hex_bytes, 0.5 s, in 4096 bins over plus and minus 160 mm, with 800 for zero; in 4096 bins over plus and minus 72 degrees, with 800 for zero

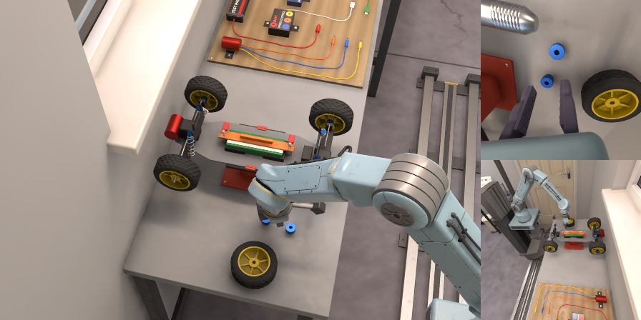R 70 1223 645, 11 99 12, 15 10 -98, 35. Base. Camera 1301, -1 83 55, 100 2 0

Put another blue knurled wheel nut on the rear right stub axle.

91086189276081693084D800800800
